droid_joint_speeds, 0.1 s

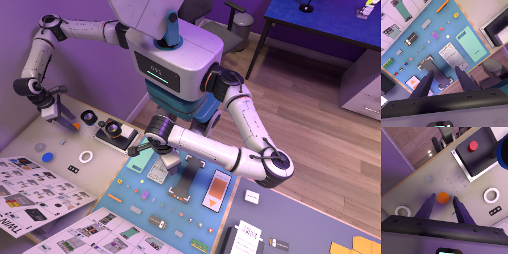R joints 94 63 -99 101 -85 86 -108, 439 -327 49, -7 5 -100, 56 83 1, 57. L joints 98 53 -82 126 -78 98 -129, 351 195 149, 0 -1 -100, -39 -92 1, 69. Torso joints 303. Base. Camera 495 387 826, -41 -27 -87, -58 81 2

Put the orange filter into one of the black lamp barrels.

[-0.10, 0.00, -0.05, 0.05, -0.21, -0.15, -0.01, 0.56, 0.00, 0.02, 0.00, 0.01, 0.00, 0.00, -0.01, 0.45, 0.000, 0.000, 0.000, 0.00]
